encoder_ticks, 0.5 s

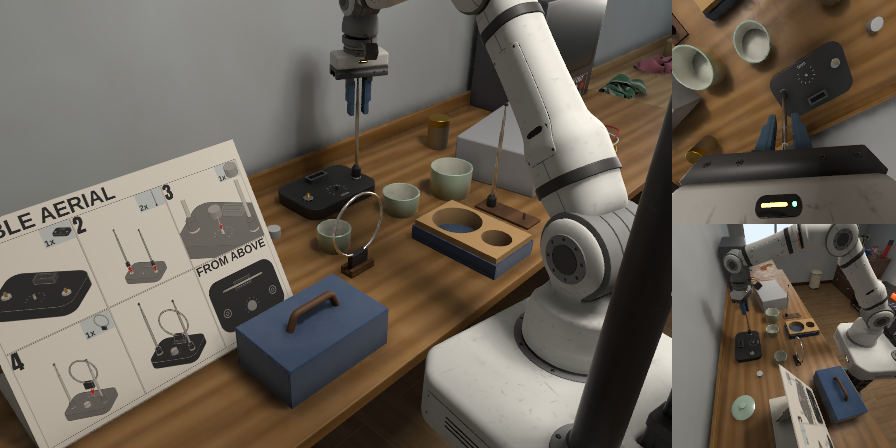R joints 7 38 72 0 70 -170, 693 -75 194, 1 0 -100, 28 96 0, 21. Torso joints 536. Camera -292 651 652, 71 -48 -52, -56 -83 0
2125,2479,2869,2050,2840,108,21,536

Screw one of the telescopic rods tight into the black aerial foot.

2126,2479,2869,2050,2840,121,0,536
